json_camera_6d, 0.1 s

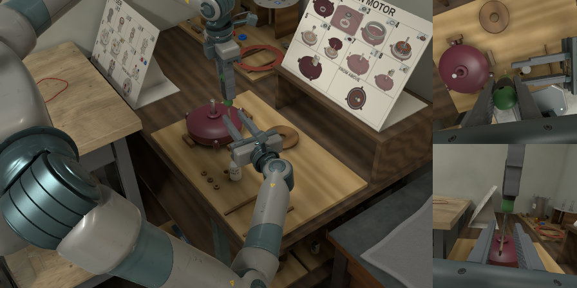R 48 -72 1371, -39 -59 71, 92 -31 25, 34. L 31 -144 1346, 12 74 66, 38 58 -72, 33. Base. Camera 1055, -8 -75 -66
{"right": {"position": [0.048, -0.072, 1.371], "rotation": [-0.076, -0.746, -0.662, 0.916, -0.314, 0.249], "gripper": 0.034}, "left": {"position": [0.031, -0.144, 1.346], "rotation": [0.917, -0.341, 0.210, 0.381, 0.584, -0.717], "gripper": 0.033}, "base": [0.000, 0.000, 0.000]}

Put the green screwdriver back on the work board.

{"right": {"position": [0.035, -0.090, 1.392], "rotation": [-0.076, -0.747, -0.660, 0.920, -0.309, 0.243], "gripper": 0.034}, "left": {"position": [0.031, -0.145, 1.346], "rotation": [0.917, -0.340, 0.210, 0.381, 0.584, -0.717], "gripper": 0.000}, "base": [0.000, 0.000, 0.000]}
